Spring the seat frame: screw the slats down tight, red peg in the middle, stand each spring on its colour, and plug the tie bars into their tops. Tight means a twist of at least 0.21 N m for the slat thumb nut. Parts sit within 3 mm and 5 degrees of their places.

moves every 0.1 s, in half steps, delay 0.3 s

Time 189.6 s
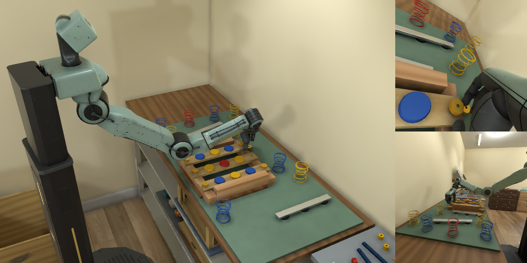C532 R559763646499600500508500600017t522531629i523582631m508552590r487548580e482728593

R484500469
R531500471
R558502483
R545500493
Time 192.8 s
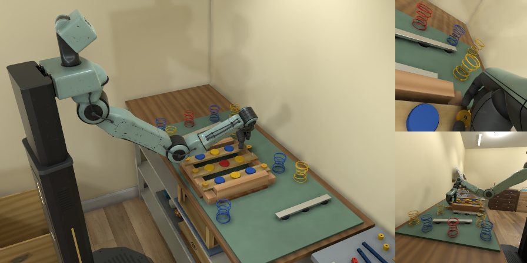C532 R551763645500600500508500600017t522531629i523581630m508552590r487548580e476735593

R550502512
R516500531i500496499
R471498528i500499500
R441498513
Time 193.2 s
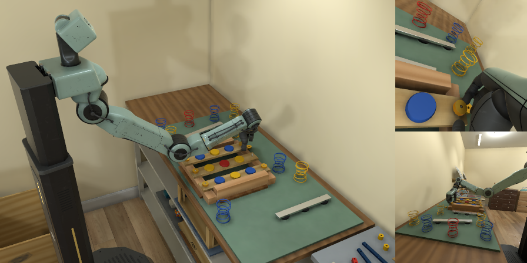C532 R559763644499600500508500600017t522531629i523582631m508552590r487548580e482729592

R452500487
R484500469
R531502471
R559502487
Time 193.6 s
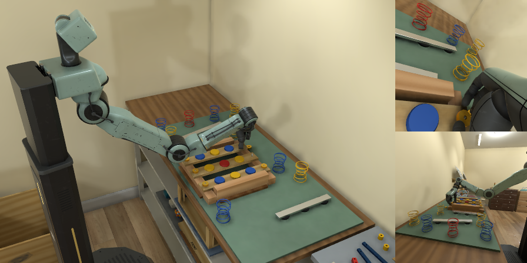C532 R551763645500600500508500600017t522531629i523581630m508552590r487548580e476735593

R549500510
R516500531
R469498529
R441498513
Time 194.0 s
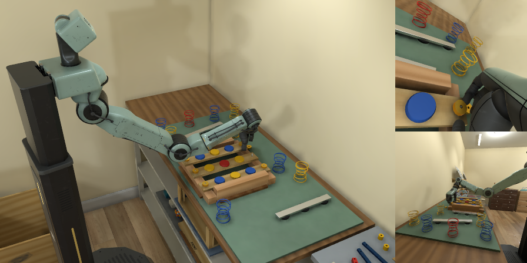C532 R559763643499600500508500600017t522531629i523582631m508552590r487548580e482729592

R452500487
R484502469
R531502471
R559502487
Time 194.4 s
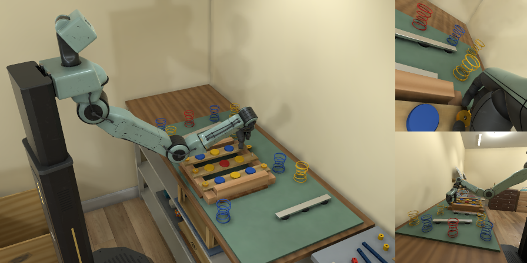C532 R551763645500600500508500600017t522531629i523581631m508552590r487548580e476735593

R550498512
R516500531
R471498528
R441498513
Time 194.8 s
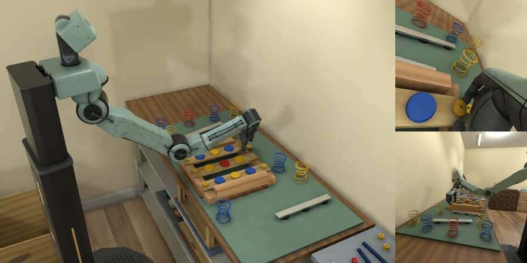C532 R559763644499600500508500600017t522531629i523582631m508552590r487548580e482729592

R452500487
R484500469
R531500471
R559502487
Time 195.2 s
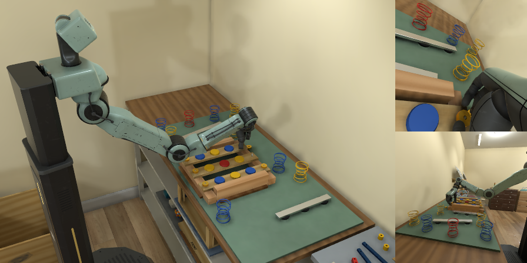C532 R551763645500600500508500600017t522531629i523581631m508552590r487548580e476735593

R549502510
R516500531
R470498530
R441498513
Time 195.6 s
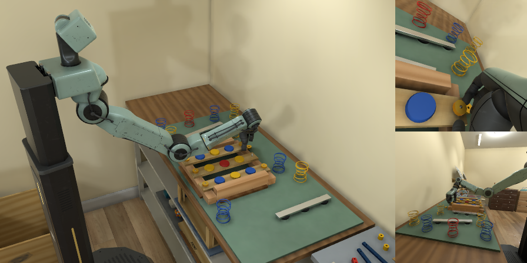C532 R559763643499600500508500600017t522531629i523582631m508552590r487548580e482729592

R452500487
R484502469
R529502472
R557502486
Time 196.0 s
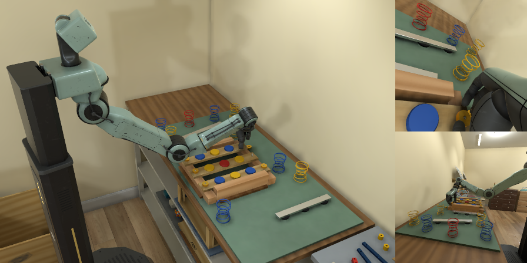C532 R551763645500600500508500600017t522531629i523581631m508552590r487548580e476735593

R549500510
R516500531
R472498529
R441498513
